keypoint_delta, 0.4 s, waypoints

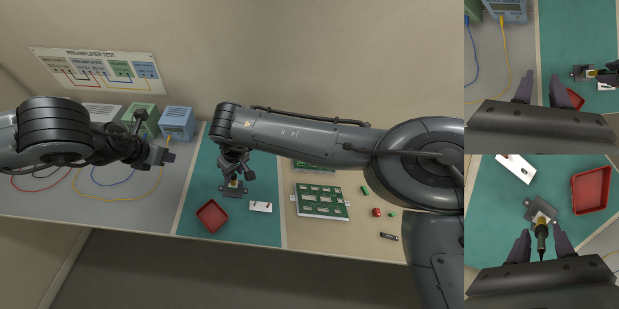R 4 529 291, 0 100 0, -76 0 -64, 42. L -207 432 302, 15 87 47, 95 0 -31, 32. Camera 664, 0 81 58, 100 0 0

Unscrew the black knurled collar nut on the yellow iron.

R500509500470499474531499525 L500500500
